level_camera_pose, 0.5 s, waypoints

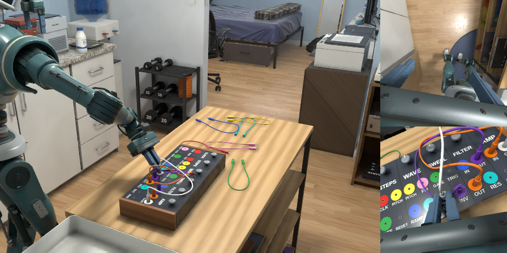R -111 738 1303, 55 73 -42, -61 0 -79, 10. L -665 349 1820, 0 100 0, 74 0 -67, 110. Base. Camera 1621, 0 41 91, 100 -1 0
R472684576555573458439500421010 L334587705500600500574500433110 B500500500

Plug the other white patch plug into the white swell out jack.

R473686576554573459439501421000
